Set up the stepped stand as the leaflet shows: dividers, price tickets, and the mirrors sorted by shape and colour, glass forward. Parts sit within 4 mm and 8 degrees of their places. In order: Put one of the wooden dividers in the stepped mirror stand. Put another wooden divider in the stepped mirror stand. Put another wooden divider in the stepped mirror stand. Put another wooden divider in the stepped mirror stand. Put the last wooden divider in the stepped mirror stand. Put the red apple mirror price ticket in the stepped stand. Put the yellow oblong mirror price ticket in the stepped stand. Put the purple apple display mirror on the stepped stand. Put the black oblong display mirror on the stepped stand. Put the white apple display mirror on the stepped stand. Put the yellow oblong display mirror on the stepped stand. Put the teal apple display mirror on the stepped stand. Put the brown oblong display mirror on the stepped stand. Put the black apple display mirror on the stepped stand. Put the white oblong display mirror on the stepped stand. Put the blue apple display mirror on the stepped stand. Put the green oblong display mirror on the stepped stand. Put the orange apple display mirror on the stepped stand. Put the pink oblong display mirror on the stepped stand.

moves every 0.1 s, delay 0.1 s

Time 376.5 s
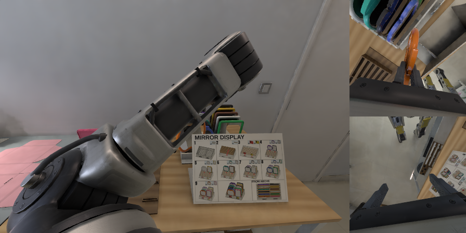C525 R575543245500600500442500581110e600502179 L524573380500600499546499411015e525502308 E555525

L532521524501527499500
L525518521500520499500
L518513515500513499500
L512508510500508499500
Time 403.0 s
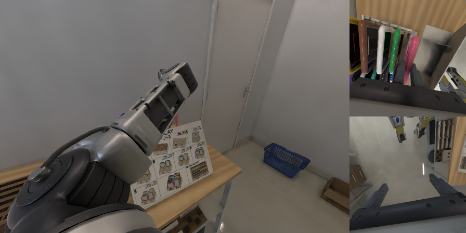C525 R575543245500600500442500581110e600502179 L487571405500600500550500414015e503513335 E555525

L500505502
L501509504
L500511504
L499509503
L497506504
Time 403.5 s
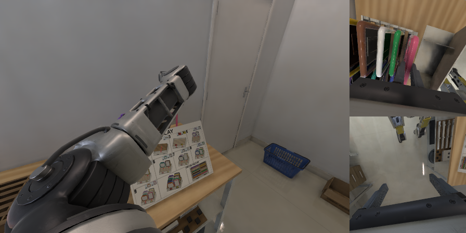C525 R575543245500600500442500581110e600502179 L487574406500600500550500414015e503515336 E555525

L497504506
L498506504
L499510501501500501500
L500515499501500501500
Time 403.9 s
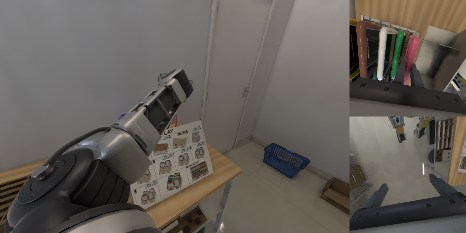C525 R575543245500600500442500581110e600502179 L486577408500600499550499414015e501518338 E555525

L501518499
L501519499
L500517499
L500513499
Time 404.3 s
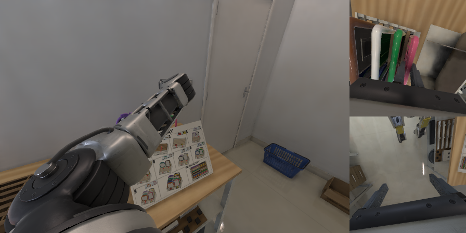C525 R575543245500600500442500581110e600502179 L486584407500600500550500414015e503521338 E555525

L500509499
L501506499
L500506500
hold
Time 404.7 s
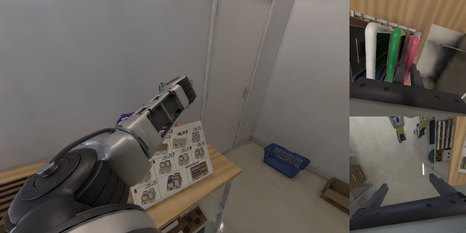C525 R575543245500600500442500581110e600502180 L486587408499600501550501414015e503522338 E555525

hold
L500504500
L500503500
L500502500
hold
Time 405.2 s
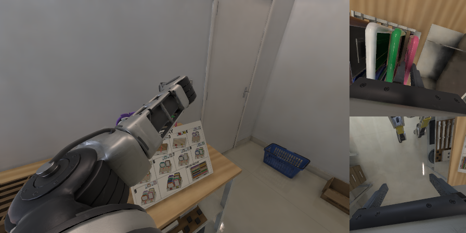C525 R575543245500600500442500581110e600502179 L486587407499600501550501414015e503522338 E555525

hold
L500503500499500500511
hold
hold
hold
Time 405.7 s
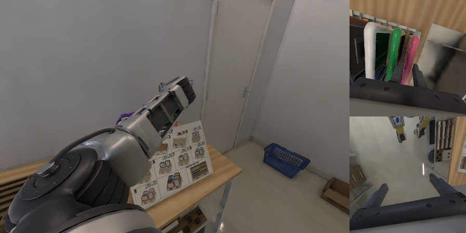C525 R575543245500600500442500581110e600502179 L486588407499600500550500414026e503522338 E555525

hold
L500499500
hold
hold
hold
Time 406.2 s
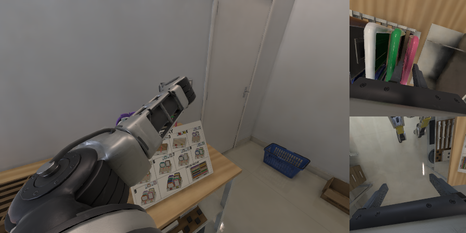C525 R575543245500600500442500581110e600502179 L486588407499600500550500414026e503522338 E555525

L500490500
L500480500
L500472499
L498470498
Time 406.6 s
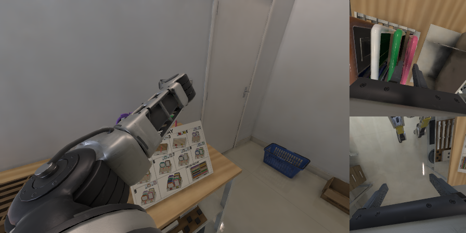C525 R575543245500600500442500581110e600502179 L486582407499600500550500414026e502520338 E555525

L492476495
L484485491
L473494484
L465500479
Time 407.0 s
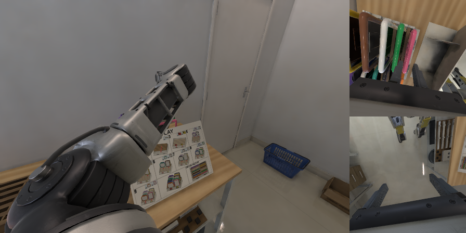C525 R575543245500600500442500581110e600502179 L481573404499600500550500414026e502514336 E555525

L463505478
L466508480500500500500
L473509484
L481508489
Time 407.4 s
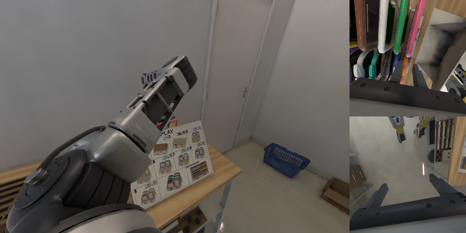C525 R575543245500600500442500581110e600502179 L466576395500600500550500414026e502509333 E555525

L489505494
hold
hold
hold
L510498506
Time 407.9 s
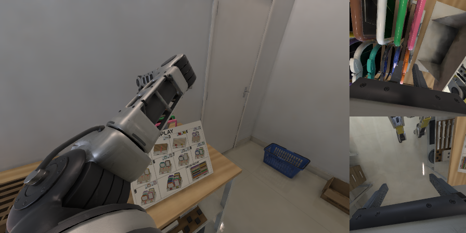C525 R575543245500600500442500581110e600502179 L462577393500600500550500414026e501509334 E555525

L520496512
L530496518
L536496521
L536498521
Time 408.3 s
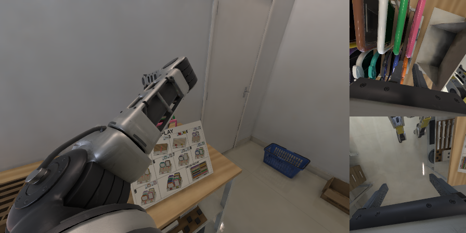C525 R575543245500600500442500581110e600502179 L470576398500600500550500414026e502511334 E555525

L532500518
L524502514
L516501510
L508501505
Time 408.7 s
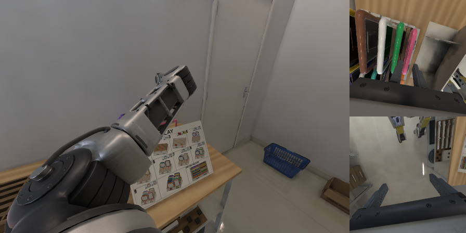C525 R575543245500600500442500581110e600502179 L483576405499600500550500414026e502516336 E555525

hold
hold
hold
hold
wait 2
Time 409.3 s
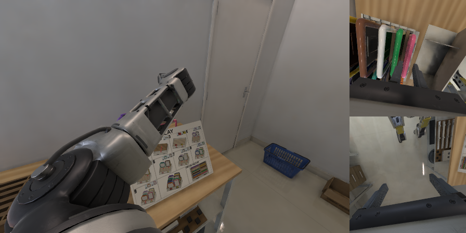C525 R575543245500600500442500581110e600502179 L485576407500600500550500414026e502517337 E555525

L500509500
L501519500
L501523500
L500521500
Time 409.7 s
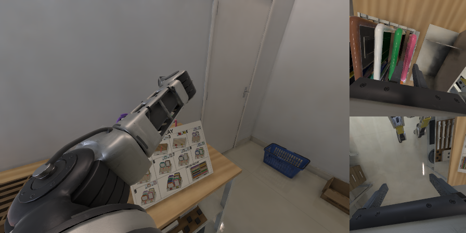C525 R575543245500600500442500581110e600502179 L486581407500600500550500414026e503518337 E555525

L500518500
L500515500
L500509500
hold
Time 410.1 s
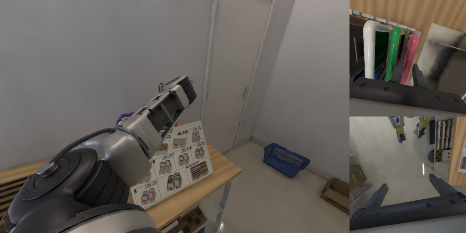C525 R575543245500600500442500581110e600502179 L486588407500600500550500414026e503522338 E555525

hold
L500499500500501500474
hold
L500500500500500500500
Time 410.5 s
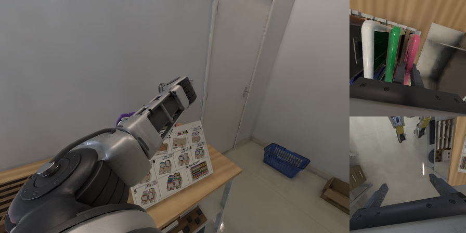C525 R575543245500600500442500581110e600502179 L486588407500600500550500413015e503522338 E555525

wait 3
L500498500
L501497501
L502496501
L502497501
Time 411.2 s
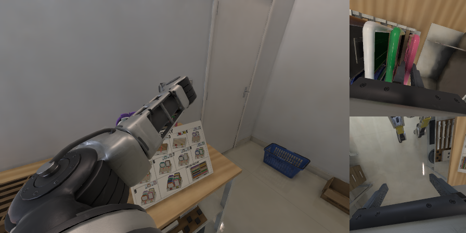C525 R575543245500600500442500581110e600502179 L486588407500600500550500413015e503522338 E555525

L501500501
L500503501
L500504500
L500503500
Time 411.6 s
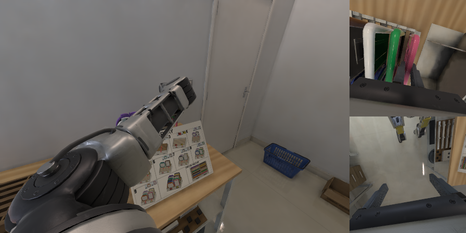C525 R575543245500600500442500581110e600502179 L486588407500600500550500413015e503523338 E555525

hold
hold
hold
L500502500500500500511
hold
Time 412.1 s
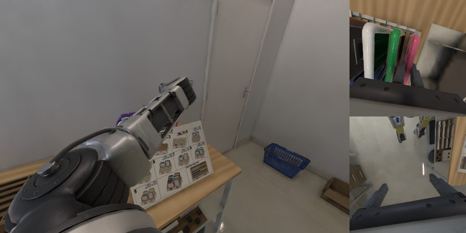C525 R575543245500600500442500581110e600502179 L486589407500600500550500413015e503523338 E555525

hold
hold
hold
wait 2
L500490500
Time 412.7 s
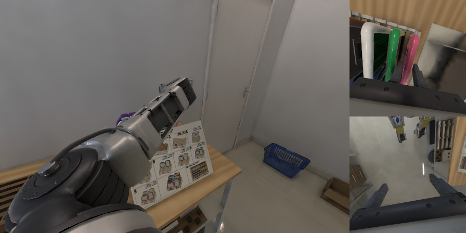C525 R575543245500600500442500581110e600502179 L486589407500600500550500413026e503523338 E555525

L500479500
L500470500
L498469499
L493474496
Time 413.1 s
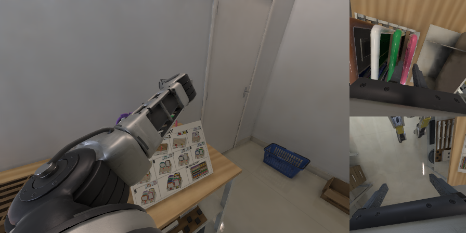C525 R575543245500600500442500581110e600502179 L486581407500600500550500413026e503519337 E555525

L486482491
L474491484
L465498480
L462505479
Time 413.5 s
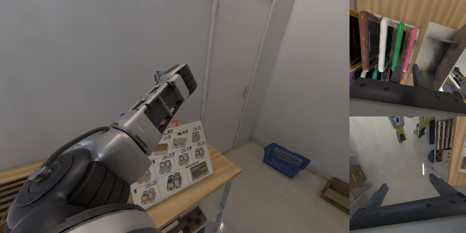C525 R575543245500600500442500581110e600502179 L480573403500600500550500413026e503513335 E555525

L464508479
L472509483
L480508488
L489506494
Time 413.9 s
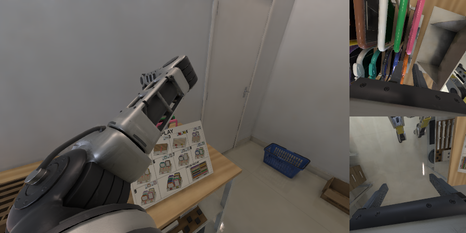C525 R575543245500600500442500581110e600502179 L466576395500600500550500413026e502509333 E555525

hold
hold
hold
B499500502
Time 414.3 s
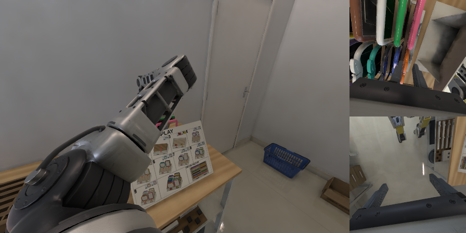C525 R575543245500600500442500581110e600502179 L463577393500600500550500413026e502509334 E555525

B495500511
L500500500500500499500 B488500527
L497500499 B480499545
R497499500 B475499556
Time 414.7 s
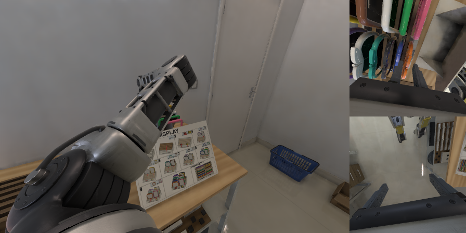C525 R575544245500600500441500581110e600502178 L463577393500600500550500413026e504509334 E555525

B474499558
L500499500 B477499552
B483499539
L502500500 B491499520
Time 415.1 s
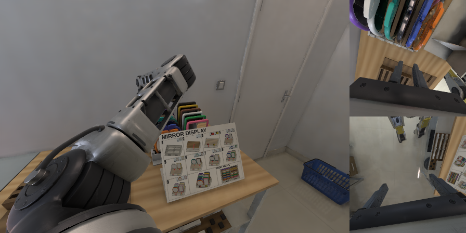C525 R575543245500600500442500581110e601502178 L462577393501600500550500413026e504509334 E555525

hold
L504500501
hold
hold
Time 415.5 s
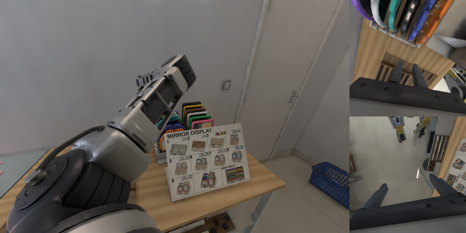C525 R575543246500600500442500581110e600502179 L463577393500600500550500413026e501509334 E555525

hold
hold
hold
L492504494500494500500
L483509487500487500500
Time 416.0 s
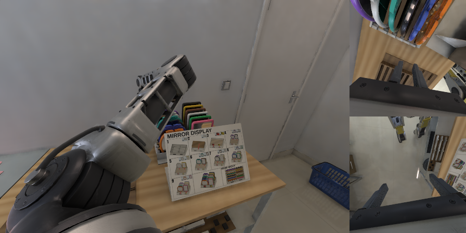C525 R575543246500600500442500581110e600502179 L463577393500600500550500413026e501509334 E555525

L474514480500479500500
L468518475500472500500
L467519474500467500500
L468518474500465500474
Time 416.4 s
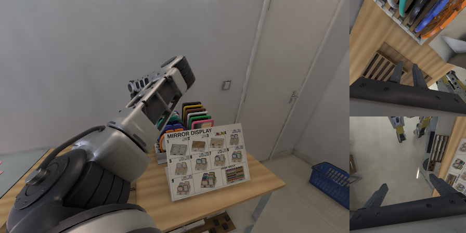C525 R575543246500600500442500581110e600502179 L453583385500600500573500431026e501510334 E555525

L469517476499465500500
L470517477499465500500
L471516478500465501500
L473515478500465501500
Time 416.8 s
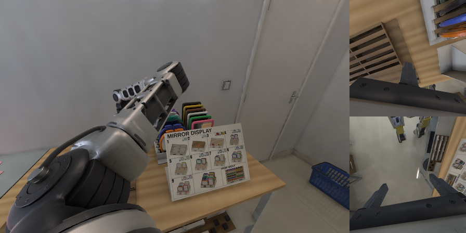C525 R575543246500600500442500581110e600502179 L440590374501600500597499477000e497513338 E555525

L474515478500465500500
L473515479500465500500
L473515480499465500500
L474515480499465500500
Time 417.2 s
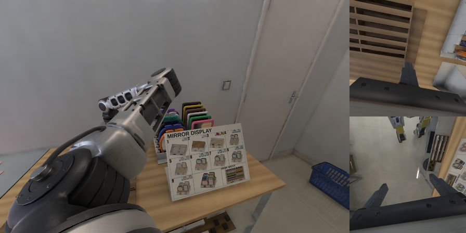C525 R575543246500600500442500581110e600502179 L428597365500600500596499529000e491517341 E555525

L474515479500465500500
L474515478500465501500
L473515478500465501500
L472515479500465500500
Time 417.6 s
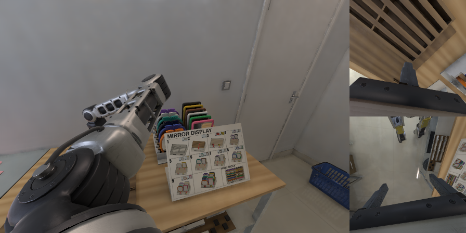C525 R575543246500600500442500581110e600502179 L417604356500600500568500573000e483522344 E555525

L471516478500465500500
L470517477500465500500
L469518475500466500500
L468518474500467500500
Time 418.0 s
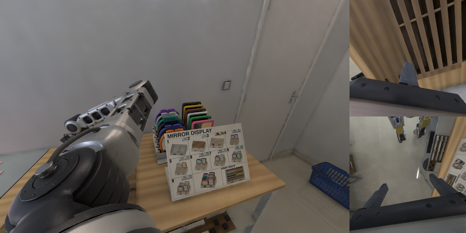C525 R575543245500600500442500581110e600502179 L405611346500600500522500598000e470527346 E555525

L470517476499471500500
L474514480499477501500
L481510485500484501500
L487507490500490500500
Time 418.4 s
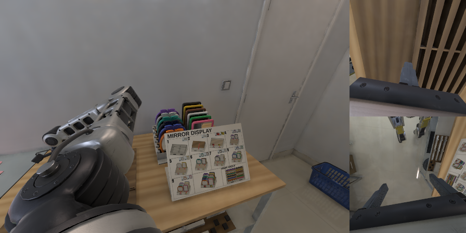C525 R575543245500600500442500581110e600502179 L392618336500600500479501598000e456531345 E555525

L493504495500496500500
hold
hold
hold
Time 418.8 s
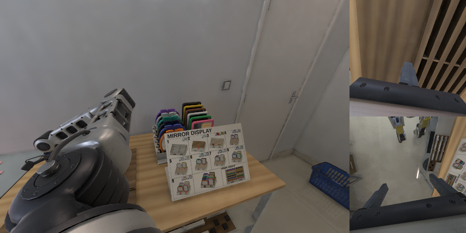C525 R575543245500600500442500581110e600502179 L388620333500600500470500596000e452533344 E555525

hold
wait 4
L501500500
hold
hold
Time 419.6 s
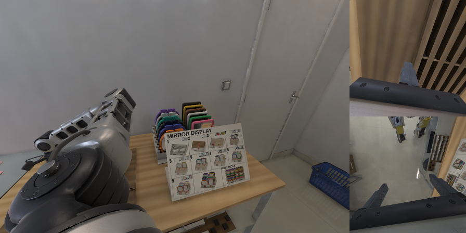C525 R575543246500600500442500581110e600502179 L389620333500600500471500596000e452533345 E555525

hold
L500510502
L500520504
L499525504
L499525504
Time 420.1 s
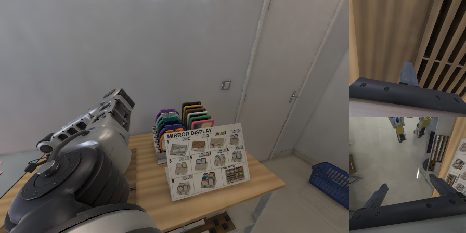C525 R575543246500600500442500581110e600502179 L389624334500600500471500596000e450533344 E555525

L499523503
L499519503
L498511507
L497504511
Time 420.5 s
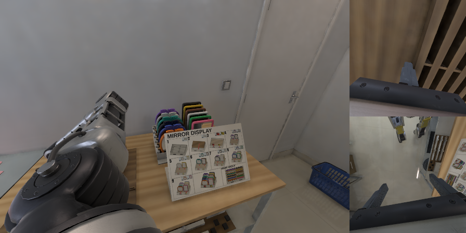C525 R575543246500600500442500581110e600502179 L388634335500600500471500596000e445535343 E555525

L496500515
L493500523
L492500530
L492500528
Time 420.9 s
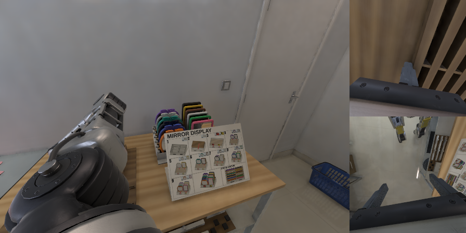C525 R575543246500600500442500581110e600502180 L387635340501600499470501596000e444536343 E555525

L493499528
L493499527
L493499528
L494499527
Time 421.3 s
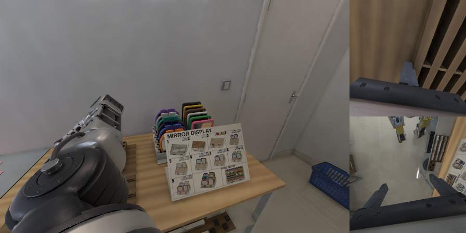C525 R575543246500600500442500581110e600502179 L384635349501600499470501596000e441538341 E555525

L494499527
L494500527
L494500528
L494500527
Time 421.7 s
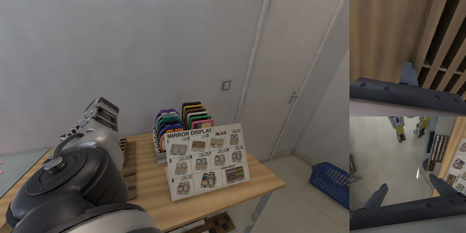C525 R575543246500600500442500581110e600502180 L381635358500600499470501595000e437540340 E555525

L494500525
L495500521
L497500515
hold
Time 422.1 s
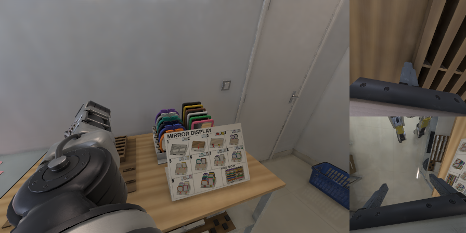C525 R575543246500600500442500581110e600502180 L378635366500600499470501595000e431542336 E555525

hold
L502496500
L504491494e517491511
L505480488
